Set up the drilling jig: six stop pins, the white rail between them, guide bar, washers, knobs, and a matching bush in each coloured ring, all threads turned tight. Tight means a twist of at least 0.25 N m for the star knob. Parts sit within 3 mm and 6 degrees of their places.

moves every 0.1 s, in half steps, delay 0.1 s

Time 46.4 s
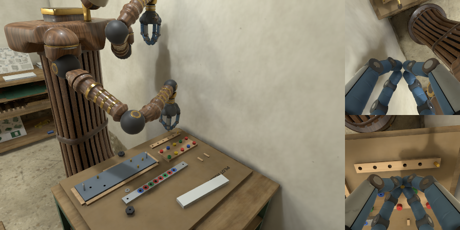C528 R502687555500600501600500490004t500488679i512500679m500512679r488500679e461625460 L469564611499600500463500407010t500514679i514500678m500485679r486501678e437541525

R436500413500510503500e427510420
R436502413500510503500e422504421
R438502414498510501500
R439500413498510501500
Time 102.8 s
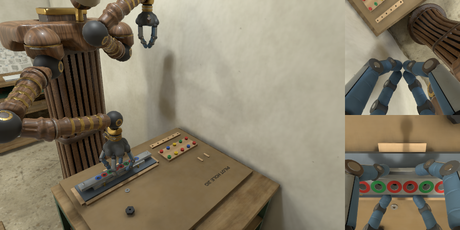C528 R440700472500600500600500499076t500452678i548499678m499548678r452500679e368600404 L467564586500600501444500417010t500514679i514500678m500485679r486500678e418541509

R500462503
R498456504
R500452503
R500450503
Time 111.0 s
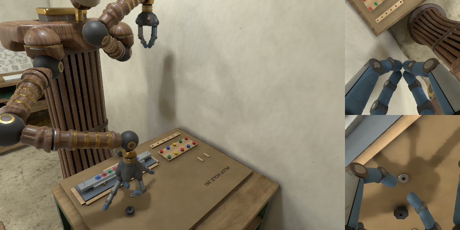C528 R463705439500600500579500438034t500473663i642500661m500527663r353500657e370604405 L467564586500600501444500417010t500514679i514500678m500485679r486500678e418541509

R503516508
R504522505
R501522502
R500522503
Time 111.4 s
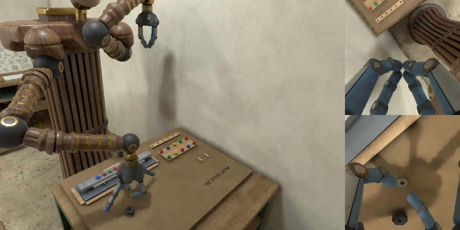C528 R464709440500600500579500438034t500473663i642500661m500527663r353500657e371606405 L467564586500600501444500417010t500514679i514500678m500485679r486500678e418541509

R498520504
R500514503
R498506501
hold
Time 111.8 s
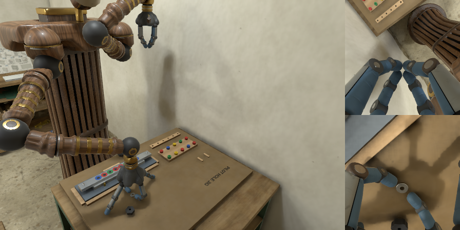C528 R464713440500600500579500438034t500473663i642500661m500527663r353500657e371609406 L467564586500600501444500417010t500514679i514500678m500485679r486500678e418541509

R500500503
hold
hold
R500502503
hold
R500502503
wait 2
Rt500504500i504500497m500495500
hold
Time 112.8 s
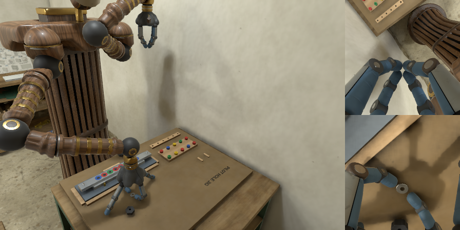C528 R464714440500600500579500438033t500473662i643500661m500527663r353500657e371609406 L467564586500600501444500417010t500514679i514500678m500485679r486500678e418541509

Rt500504500
Rt500504501m500496501
Rt500504501m500496501
Rt500504501m500496501
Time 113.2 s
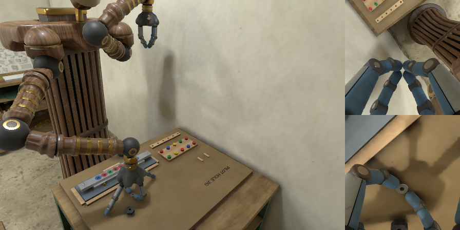C528 R464714440500600500579500438022t500480663i646500658m500521663r353500657e371609406 L467564586500600501444500417010t500514679i514500678m500485679r486500678e418541509

Rt500505500m500495500
Rt500505500m500495500
Rt500500499m500499499
Rt500502498i497500503m500496497r504500503
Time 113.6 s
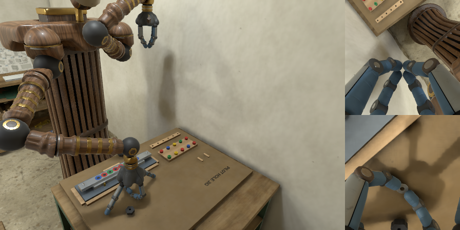C528 R464713440500600500579500438016t500483663i646500657m500519664r353500657e371609406 L467564586500600501444500417010t500514679i514500678m500485679r486500678e418541509

Rt500502497i493500506m500495496r507500506
Ri493500506r508500506
R497498502i492500506r508500506
R498492504i492500506r508500506e507492500
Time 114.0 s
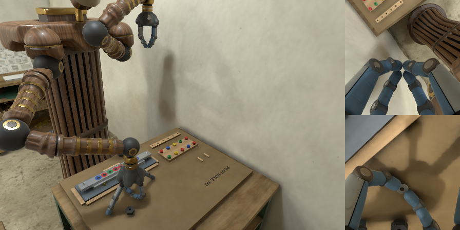C528 R464714440500600500579500438016t500482662i639500663m500518662r361500663e371609406 L467564586500600501444500417010t500514679i514500678m500485679r486500678e418541509

R500486503i492500506r508500506
R500482503i492500505r508500505
R498476501500498500500i493500505r508500505
R497466502498494501500i494500504r508500505
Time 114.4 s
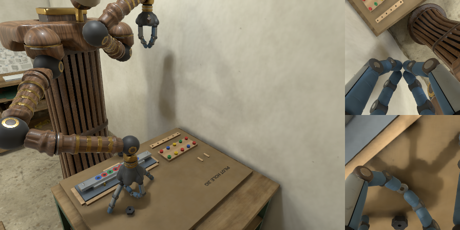C528 R464711440500600500579500438016t500482662i630500670m500518662r370500669e371607406 L467564586500600501444500417010t500514679i514500678m500485679r486500678e418541509

R482452503498486501500i494500503r507500504
R461440504500478500500i498500501r506500503e466456488
R438440503500474500500i499500501e445450486
R418452503501472502500i497500501e426452487
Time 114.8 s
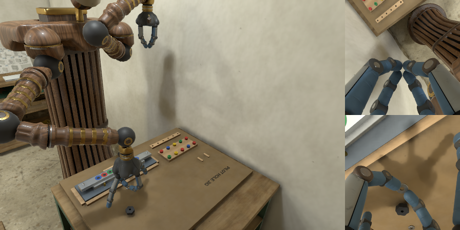C528 R456698440501600499587499451016t500482662i626500672m500518662r378500674e363597403 L467564586500600501444500417010t500514679i514500678m500485679r486500678e418540509

R405464502501472502500i498500501e418460493
R402474502501472502500e412466498
R402482502501472502500i498500501e411470503
R402486502501472502500e411466508
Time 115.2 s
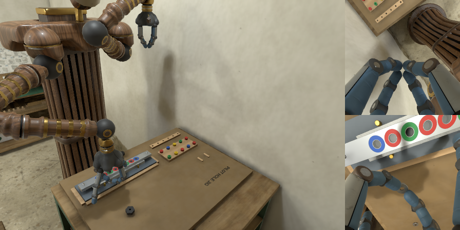C528 R437693440501600500595499469016t500482662i624500674m500518662r379500674e348591402 L467564586500600501444500417010t500514679i514500678m500485679r486500678e418541509

R401486503501472502500e411464513
R402484502500472503500e410462516
R414486501500474503500e421460518
R434490504501480502500
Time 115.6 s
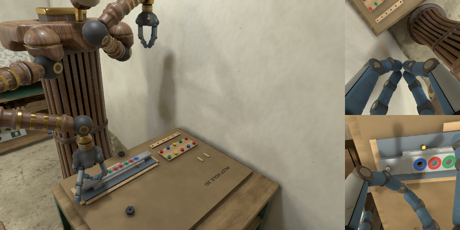C528 R415690440500600499600500491016t500482662i621500675m500518662r379500674e327582405 L467565586500600501444500417010t500514679i514500678m500485679r486500678e418540509

R458492503501490502500
hold
hold
R501498502
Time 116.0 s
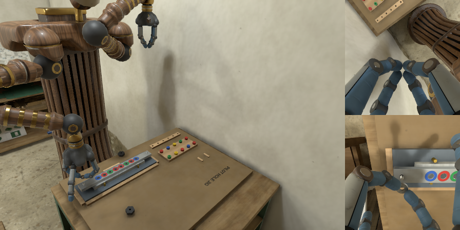C528 R408689440500600500600500498016t500482662i621500675m500518662r379500674e318578408 L467564586500600501444500417010t500514679i514500678m500485679r486500678e418541509

hold
R498502504
R498508504
R500514503
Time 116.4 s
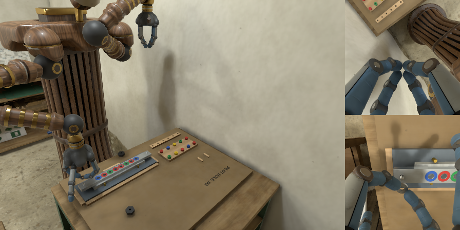C528 R408689440500600500600500498016t500482662i621500675m500518662r379500674e318578408 L467564586500600501444500417010t500514679i514500678m500485679r486500678e418541509

R500518503
R500520503
R500520503499498498500
R500518503
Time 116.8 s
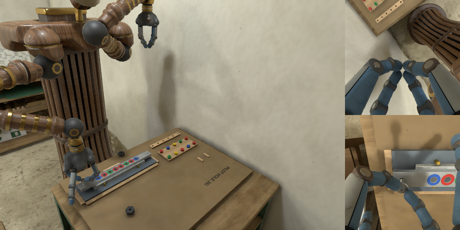C528 R408694440500600500600500498016t500482662i621500675m500518662r379500674e318581408 L467564586500600501444500417010t500514679i514500678m500485679r486500678e418541509

R500512503
R500508503
R500508503
R500506503
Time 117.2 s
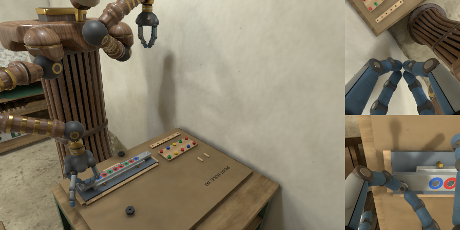C528 R408697440500600500600500499016t500482662i621500675m500518662r379500674e318584408 L467564586500600501444500417010t500514679i514500678m500485679r486500678e418541509

hold
R500498503
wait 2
R500502503
R500506503
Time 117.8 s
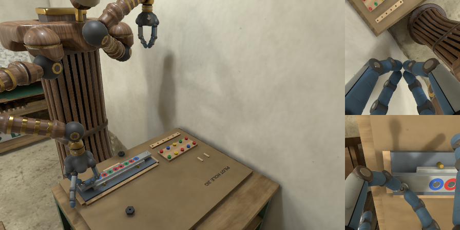C528 R408698440500600500600500499016t500482662i621500675m500518662r379500674e318585408 L467564586500600501444500417010t500514679i514500678m500485679r486500678e418541509

R500508503
R500508503
hold
hold
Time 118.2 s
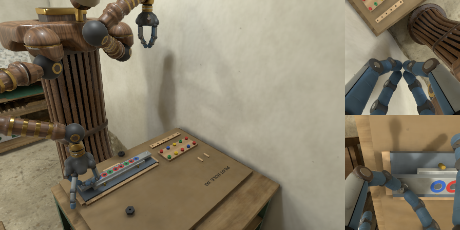C528 R408700440500600500600500499016t500482662i621500675m500518662r379500674e319586408 L467564586500600501444500417010t500514679i514500678m500485679r486500678e418541509

hold
Rt500501500m500498499
Rt500499500m500499500
Rm500501500
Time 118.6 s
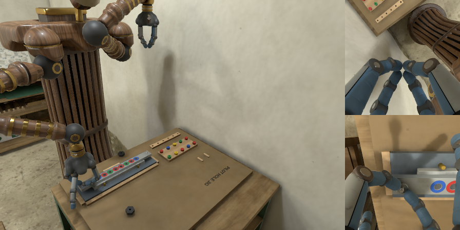C528 R408700440500600500600500499016t500482662i621500675m500518662r379500674e319586408 L467564586500600501444500417010t500514679i514500678m500485679r486500678e418541509

Rt500498500m500502500
Rt500495500i507500496m500506500r493500496
Rt500492500i516500490m500508500r486500492
Ri516500490m500507501r484500490
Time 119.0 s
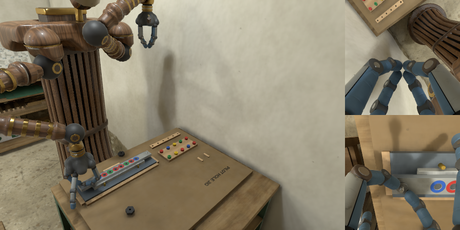C528 R408700440500600500600500499023t500478662i624500673m500521662r376500672e319586408 L467564586500600501444500417010t500514679i514500678m500485679r486500678e418541509

Rt500496501i516500489r486500490
Ri511500492r488500491
Ri507500494
Ri503500497r495500496
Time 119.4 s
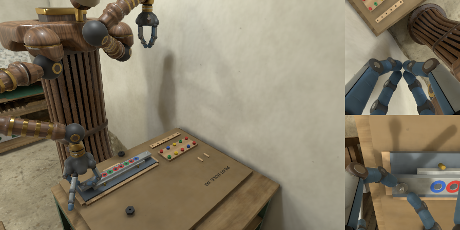C528 R408700440500600500600500499034t500473663i643500660m500526663r357500660e319586408 L467564586500600501444500417010t500514679i514500678m500485679r486500678e418541509

Ri503500497
R500490503i505500496
R500474503
R511466495i503500497e514470495
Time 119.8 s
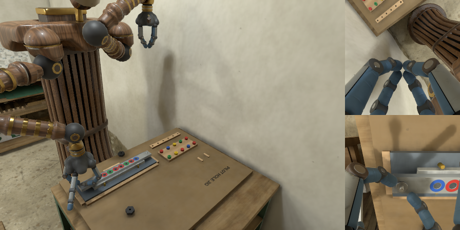C528 R408697440500600500600500499034t500473663i645500658m500526663r355500658e318585408 L467564586500600501444500417010t500514679i514500678m500485679r486500678e418541509

R535468477e532476489
R559478462e547492486
R575492450e560502484
R582502443e565512484
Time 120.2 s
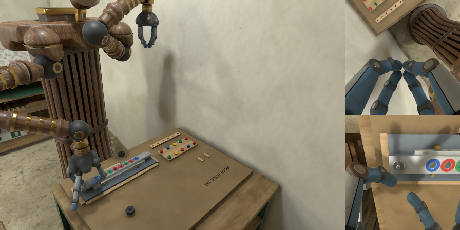C528 R417693434500600500600500499034t500473663i646500657m500526663r355500658e324581406 L467564586500600501444500417010t500514679i514500678m500485679r486500678e418540509

R584502441e569512486
R582502445e569514489
R582502445e569518492
R582504443e570516494
